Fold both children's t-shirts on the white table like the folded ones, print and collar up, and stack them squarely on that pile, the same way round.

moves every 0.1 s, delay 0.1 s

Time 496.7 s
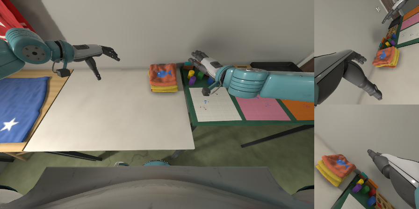C557 R544580344490590542484457589030t556604575i527643597m504653602e620535277 L443573347520595524438531428096t515512623i521394624m504394625e370539266 E500557

R505494488500500498500 L495500488
R504495490 L496500490
L498500494
R501500498
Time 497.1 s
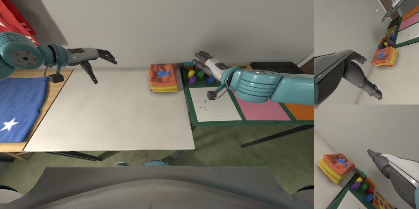C557 R546578339492591542483458589030t556604575i527643597m504653602e623535273 L441573342520595524438531428096t515512623i521394624m504394625e367538261 E500557

R500500500
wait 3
Rt503498501i499499502
Rt518481511i498491510m500493506
Rt521453529i496480518m500479516
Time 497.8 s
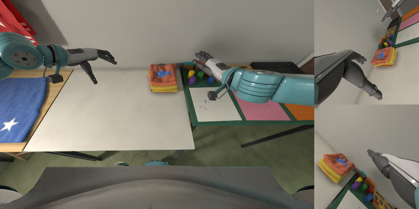C557 R546578339492591541483458589030t557603575i527643597m504653602e623534272 L441573342520595523437531428096t515512623i521394624m504394625e367538261 E500557

Rt501425543i495472521m500466519
Rt459409540i496473517m500466515
Rt441426523i498481510m500476509
Rt456455506i499489505m500485504
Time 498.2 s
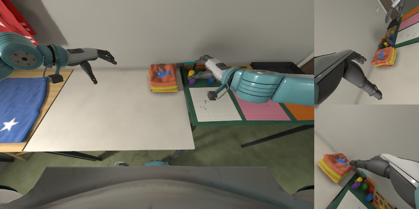C557 R546578339492591541483458589070t565534618i522617619m504621622e623534272 L441573342520595523437531428096t515512623i521394624m504394625e367538261 E500557

Rt475479497
hold
Rt494496499
hold
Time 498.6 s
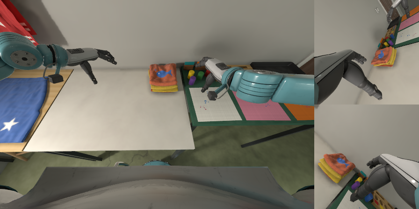C557 R546578339492591541483458589096t518489624i521606624m504607625e623534272 L441573342520595523437531428096t515512623i521394624m504394625e367538261 E500557

hold
hold
hold
hold
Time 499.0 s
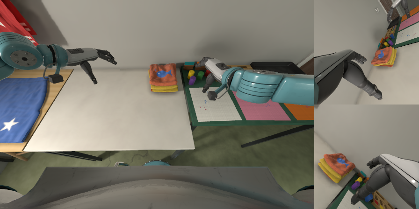C557 R546578339492591541483458589096t515488623i521606624m504607626e623534272 L441573342520595523437531428096t515512623i521394624m504394625e367538261 E500557

hold
hold
hold
hold
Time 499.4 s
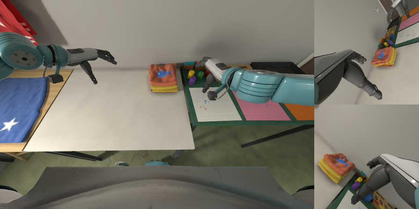C557 R546578339492591541483458589096t515488623i521606624m504607626e623534272 L441573342520595523437531428096t515512623i521394624m504394625e367538261 E500557

hold
hold
hold
hold
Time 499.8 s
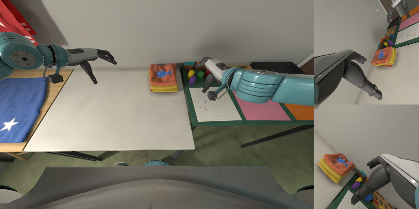C557 R546578339492591541483458589096t515488623i521606624m504607626e623534272 L441573342520595523437531428096t515512623i521394624m504394625e367538261 E500557

done
